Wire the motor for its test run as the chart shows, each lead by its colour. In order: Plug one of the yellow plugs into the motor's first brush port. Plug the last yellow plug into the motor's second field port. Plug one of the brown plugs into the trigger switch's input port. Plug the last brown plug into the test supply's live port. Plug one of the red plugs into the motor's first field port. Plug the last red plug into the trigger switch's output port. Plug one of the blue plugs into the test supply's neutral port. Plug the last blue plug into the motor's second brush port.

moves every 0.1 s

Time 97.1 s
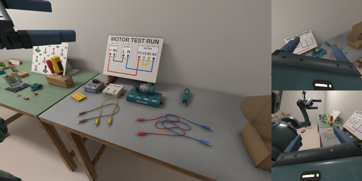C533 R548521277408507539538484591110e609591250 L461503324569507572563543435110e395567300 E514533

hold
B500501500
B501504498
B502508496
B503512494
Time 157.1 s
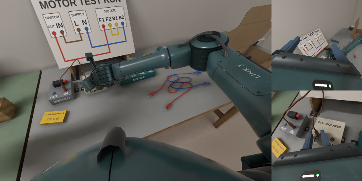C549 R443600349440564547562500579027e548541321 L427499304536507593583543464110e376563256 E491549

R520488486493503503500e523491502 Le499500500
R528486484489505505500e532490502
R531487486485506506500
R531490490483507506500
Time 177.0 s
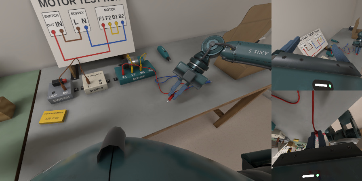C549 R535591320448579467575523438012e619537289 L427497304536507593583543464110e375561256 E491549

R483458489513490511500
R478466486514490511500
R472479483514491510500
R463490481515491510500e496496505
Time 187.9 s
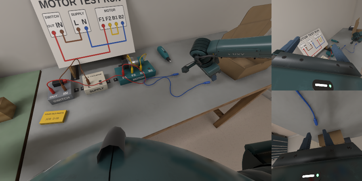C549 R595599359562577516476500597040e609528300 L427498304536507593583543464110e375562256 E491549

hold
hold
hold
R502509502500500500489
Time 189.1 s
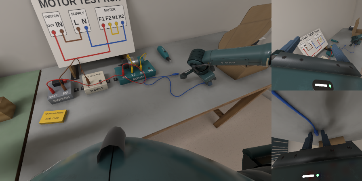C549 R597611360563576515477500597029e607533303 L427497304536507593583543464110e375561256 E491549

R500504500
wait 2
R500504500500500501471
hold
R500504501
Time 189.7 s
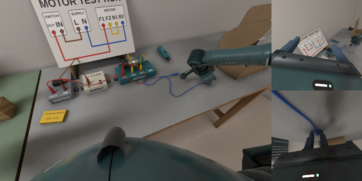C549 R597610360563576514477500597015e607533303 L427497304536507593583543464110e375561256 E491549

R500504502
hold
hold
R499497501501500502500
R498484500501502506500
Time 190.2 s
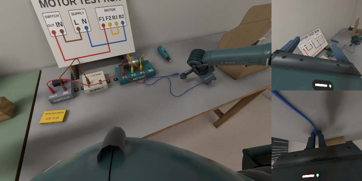C549 R597610360562577515477500597011e607533302 L427497304536507593583543464110e375561256 E491549

R493468497502504510500
R485456493503505513500
R477452489503506514500
R472453488503507516500
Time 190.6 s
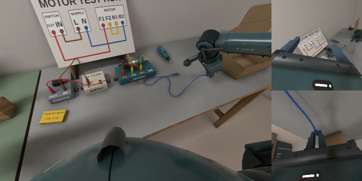C549 R591594358549586514485493599012e613527296 L427497304536507593583543464110e375561256 E491549

R466460485503508516500e507486489
R460468483503508517500e504489493
R454478480503508517500e502493496
R449489479503508517500e500496499
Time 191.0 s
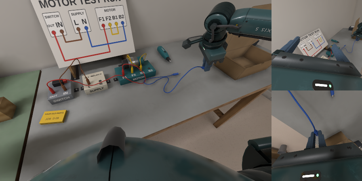C549 R575580351529595514499486599012e615523292 L427498304536507593583543464110e375561256 E491549

R446497478504507517500
R444500478504507517500
R445501477503507516500
R445502478503507516500
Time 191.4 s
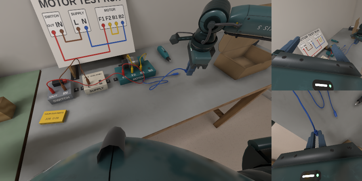C549 R552579341508598518513482597012e613523294 L427497304536507593583543464110e375561256 E491549

R444502478503507516500e490497510
R444502480503507517500
R443502483503507517500
R442502489504507517500
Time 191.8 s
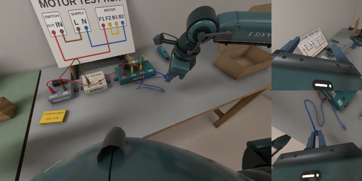C549 R529580333487597522528482594012e608522299 L427497304536507593583543464110e375561256 E491549

R441501495504507517500
R441501501504507517500e471503522
R441501507504507517500e468503522
R441501510504507516500e466506522
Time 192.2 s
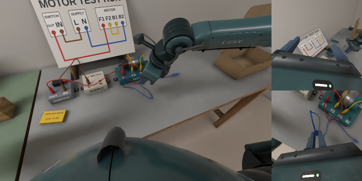C549 R504580332467590530542485590012e597524308 L427498304536507593583543464110e375561256 E491549

R442502512504507516500e465512521
R442502514504507516500e465513519
R444505516504507517500
R446509519505507517500
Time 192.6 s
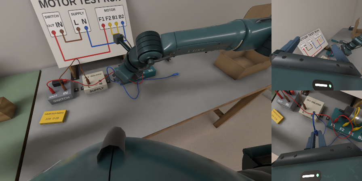C549 R480582337451579538553492584012e581529317 L427498304536507593583543464110e375561256 E491549

R456514521504507516500
R470517520504506513500
R484516517503504509500
R493512512502502505500
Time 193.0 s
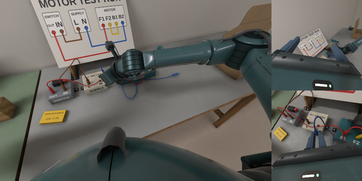C549 R466588344441566545560499580012e573541319 L427498304536507593583543464110e375561256 E491549

R498508508501501502500
R500504504501501501500
hold
R500500501
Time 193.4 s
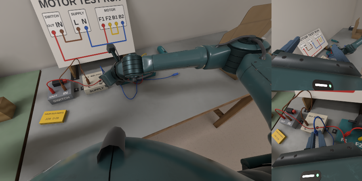C549 R465590346440564547561500579012e573544319 L427498304536507593583543464110e375561256 E491549

hold
hold
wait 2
R492498504
R484496509e482493504
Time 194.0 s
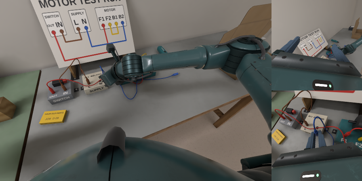C549 R464590347440565547562500579012e571544319 L427498304536507593583543464110e375561256 E491549

R477496514 Le501500502
R477498517
R480503516
R486510513
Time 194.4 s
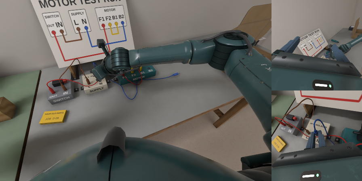C549 R455589353440565547562500579012e562542321 L427498304536507593583543464110e375561256 E491549

R492513508
R498514503500501500500
R502510496
R505505490
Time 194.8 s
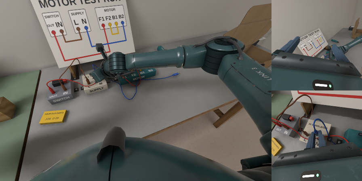C549 R453594355440565547562500578012e559545321 L427498304536507593583543464110e375561256 E491549

R509502484
R511501480
R513500478
R514500479
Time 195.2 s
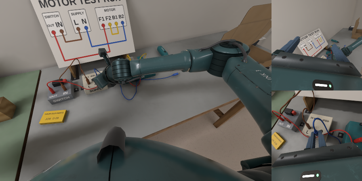C549 R457595347440564548562500578012e564547320 L427498304536507593583543464110e375561256 E491549

R516501484
R517500491e516497498
R513495500
R508490507
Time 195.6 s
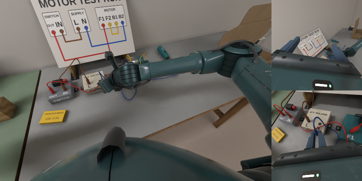C549 R464594343440565548562500578012e571546319 L427497304536507593583543464110e375561256 E491549

R504490510
R501492509
R500495506
R500497503
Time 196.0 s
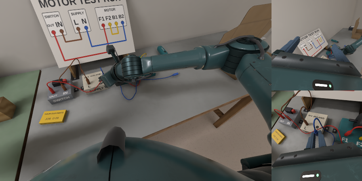C549 R465591346440565547562500578012e572544319 L427497304536507593583543464110e375561256 E491549

hold
hold
hold
R493497505
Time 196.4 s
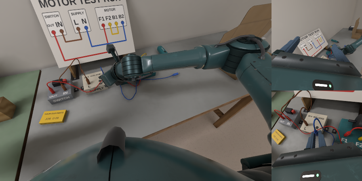C549 R464590347440565547562500578012e572544319 L427497304536507593583543464110e375561256 E491549

R485494511
R479494514
R479498515
R485503513
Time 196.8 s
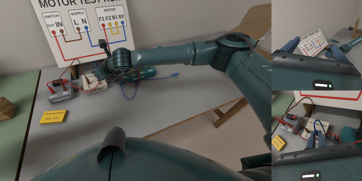C549 R456589352440565547562500578012e565543321 L427497304536507593583543464110e375561256 E491549

R492508509e490500501
R498512504e496503500
R500512501
R501509500
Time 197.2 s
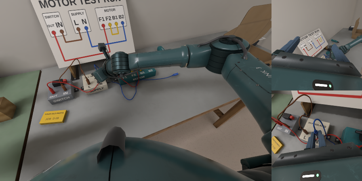C549 R455594354440565547562500578012e562544321 L427498304536507593583543464110e375562256 E491549

R501505500
R500502500
R500501500
hold
hold
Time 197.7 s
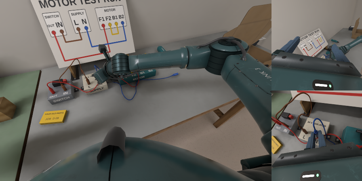C549 R455595354440565547562500578012e562545321 L427498304536507593583543464110e375562256 E491549

R500503500
R500507500
R500511500
R500512500
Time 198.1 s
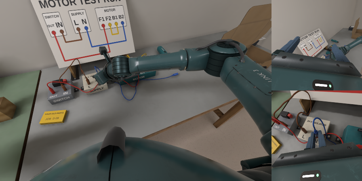C549 R455597354440564547562500578012e562547321 L427498304536507593583543464110e375562257 E491549

R500511500
hold
hold
R500507501499500499500
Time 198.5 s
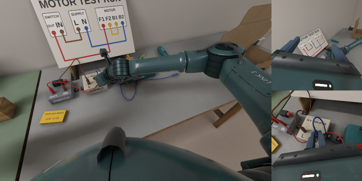C549 R455598354440564548562500578012e562548320 L427498304536507593583543464110e375562257 E491549

R500510501
R500512500
R500512501
R500512501498500498500
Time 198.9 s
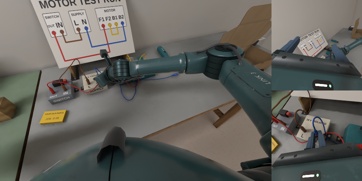C549 R455599354439564548562500579012e562549321 L427498304536507593583543464110e375562257 E491549

hold
hold
R500502501
R500493501499500499500
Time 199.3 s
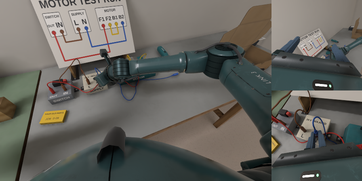C549 R455599354440565547562500579012e562549320 L427498304536507593583543464110e376562256 E491549

R500487501
R501483500
R504484496e504490501
R509495491
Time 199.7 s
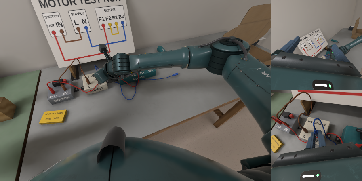C549 R456594353440565547562500579012e563545321 L427497304536507593583543464110e375561257 E491549

R515503487
R520503483
R522504481
R521507482
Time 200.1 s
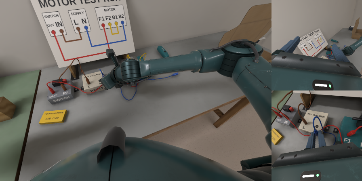C549 R465595346440565547562500579012e571547319 L427497304536507593583543464110e375561257 E491549

R518513483
R517518483
R514516484e511509495
R511510486
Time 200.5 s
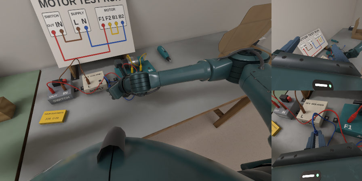C549 R471601339440565547562500579012e578551317 L427497304536507593583543464110e375561256 E491549

R506502492
R500494499
R492484508
R487478514
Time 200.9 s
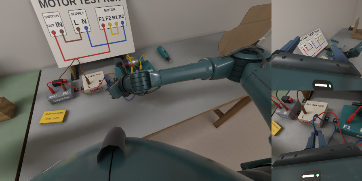C549 R470598340440565547562500579012e578550317 L427498304536507593583543464110e375561256 E491549

R486478518
R487482518
R490488513e490490503
R493493508e494493502
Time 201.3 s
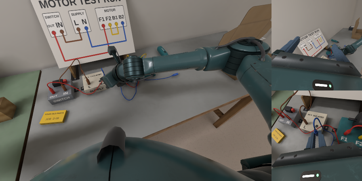C549 R465592346440565547562500579012e573545319 L427498304536507593583543464110e376562256 E491549

R496497504e496497501
R499500502e498498501
R500499501
hold
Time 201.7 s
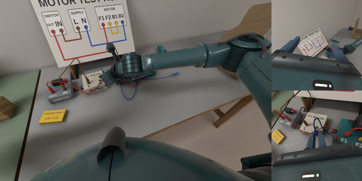C549 R465590347440565547562500579012e572542319 L427497304536507593583543464110e375561256 E491549

hold
hold
R498500499500505500500
R497500498500509500500
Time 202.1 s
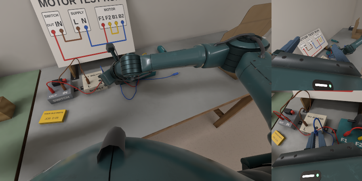C549 R464590347442565549565500576012e571543320 L427497304536507593583543464110e375561256 E491549

R495500496500513500500
R495499496500516500500
R494498495500518500500
R494499495500518500500
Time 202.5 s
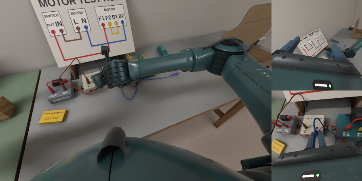C549 R462589345455565561581500559012e563546321 L427497304536507593583543464110e375561256 E491549

R494499496500518500500
R494499496500518500500
R494499496500518500500
R494499495500517500500
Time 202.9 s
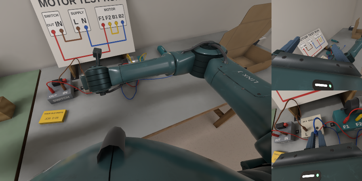C549 R460589343473565571593500536012e550548320 L427497304536507593583543464110e375561256 E491549

R495499496501514500500
R496499497501511500500
R497499498500508500500e486494498
hold
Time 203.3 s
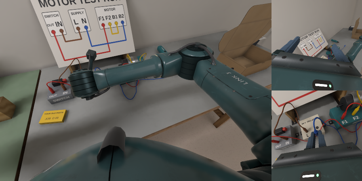C549 R458589342483564575598500522012e541549319 L427497304536507593583543464110e375561256 E491549

R500499500500502500500e495490500
R500501500e496492500
Re497493500
hold
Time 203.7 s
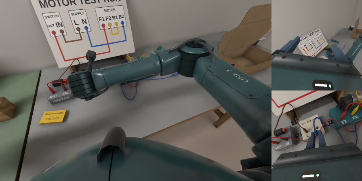C549 R458589342484564575598500521012e539546319 L427498304536507593583543464110e375562256 E491549

hold
hold
hold
R498500508
R496500517
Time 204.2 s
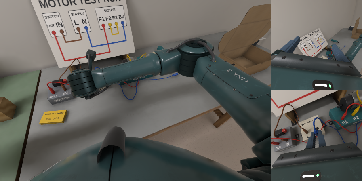C549 R457589344484565575598500521012e539545319 L427498304536507593583543464110e375562257 E491549

R495503526
R494506528
R496509520
R498510510
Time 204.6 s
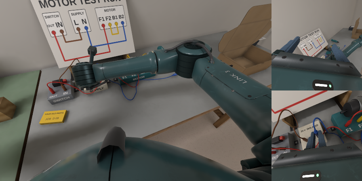C549 R455592353484565574598500521012e539546319 L427498304536507593583543464110e375562256 E491549

R499509503
R500507501
R500506500
R500507500
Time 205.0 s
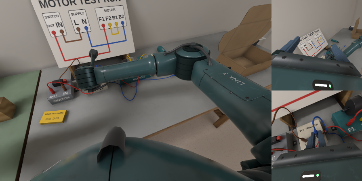C549 R455595354484565575598500521012e538548318 L427498304536507593583543464110e375562256 E491549

R500510500
R500512500
R500509499
hold
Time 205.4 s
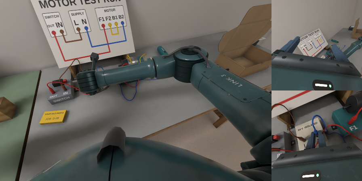C549 R455598354484564575598500521012e538550318 L427498304536507593583543464110e375562257 E491549

hold
R500507499
R500510500498500499500
R500511500497500499500
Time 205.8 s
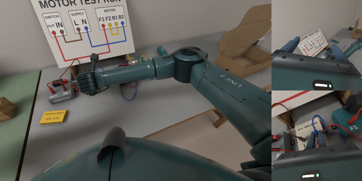C549 R455599355484564575598500521012e538550318 L427498304536507593583543464110e375562257 E491549

R500512500
hold
hold
hold
hold
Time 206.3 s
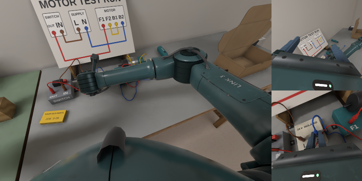C549 R455599354484564575598500521012e538551318 L427498304536507593583543464110e375562257 E491549

R500513500
R500516500497500499500
R500516500496500499500
R500518500
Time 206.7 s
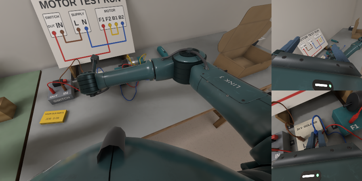C549 R455600355484564576598500520012e537551318 L427498304536507593583543465110e375562257 E491549

hold
hold
R500508500496500499500
R500500500498500499500
R500498500
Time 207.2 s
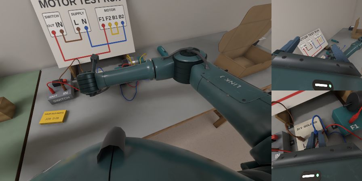C549 R455600354485564575598500520012e538551318 L427498304536507593583543464110e376562256 E491549

hold
hold
hold
R500498499500500500516
hold
